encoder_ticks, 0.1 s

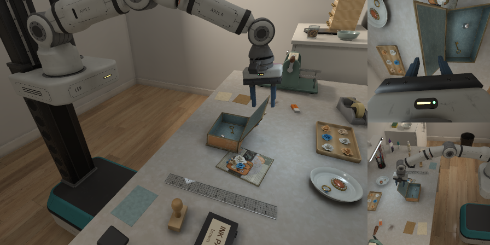R joints -12 69 44 -2 56 102, 829 156 897, 19 1 -98, -98 -2 -19, 48. Torso joints 552. Camera 893 -518 1221, -41 74 -53, 89 46 -4
1912,2837,2546,2025,2687,3206,48,552

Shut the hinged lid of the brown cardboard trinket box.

1907,2762,2695,2019,2607,3219,48,552
